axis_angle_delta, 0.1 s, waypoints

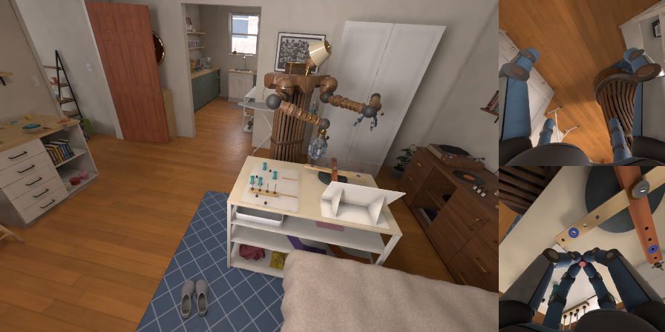R 548 -167 992, -1 -1 -100, 88 -48 0, 13, tips 0 -16 178, 17 0 179, 0 17 178, -16 0 178. L 250 665 1079, 0 0 -100, 95 -31 0, 195, tips 0 110 179, 110 0 179, 0 -110 179, -110 0 179. Base. Camera 1699 -1247 1790, -78 34 -53, 37 93 6

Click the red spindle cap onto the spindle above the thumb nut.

right position: 2.7 4.9 0.3; rotation: 0.22 -0.19 -0.96 2.3; gripper: 0.0; thumb: 0.0 1.8 -1.2; index: -2.8 -0.1 -1.8; middle: 0.2 -2.8 -1.8; ring: 2.7 0.0 -1.8
left position: 0.0 0.0 0.0
base: 0.0 0.0 0.0
